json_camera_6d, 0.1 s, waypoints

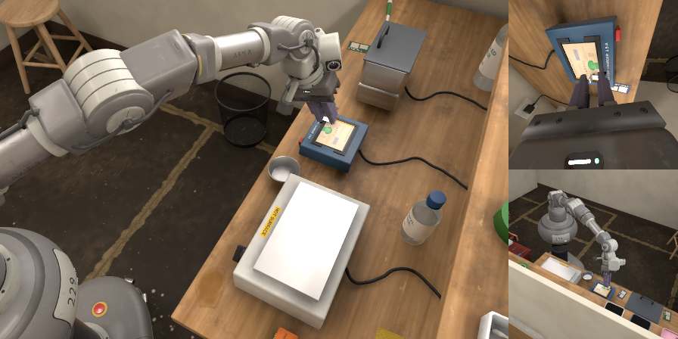R 161 -123 868, 43 51 75, -82 -14 56, 19. Camera 715, -1 -59 -81
{"arm": {"position": [0.161, -0.123, 0.868], "rotation": [-0.385, 0.850, -0.359, -0.819, -0.135, 0.557], "gripper": 0.019}}

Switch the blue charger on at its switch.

{"arm": {"position": [0.104, -0.091, 0.858], "rotation": [-0.469, 0.725, -0.504, -0.787, -0.084, 0.612], "gripper": 0.028}}
